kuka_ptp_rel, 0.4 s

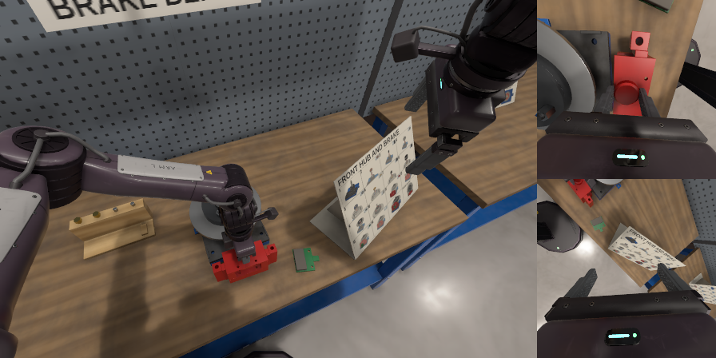R joints 154 52 -122 121 -82 27 -107, 445 -236 521, 29 0 -96, 94 -19 28, 110. L joints 83 19 -118 91 -61 -7 -89, 428 70 107, -1 1 -100, -94 -33 1, 44. Torso joints 931. Base. Head 0 50. Camera 135 -1 787, 63 0 -77, 0 -100 0

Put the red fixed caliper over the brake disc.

L: PTP_REL {A1 1.64, A2 0.83, A3 0.99, A4 1.97, A5 -1.60, A6 0.69, A7 0.98}
L: GRIP(33.7)
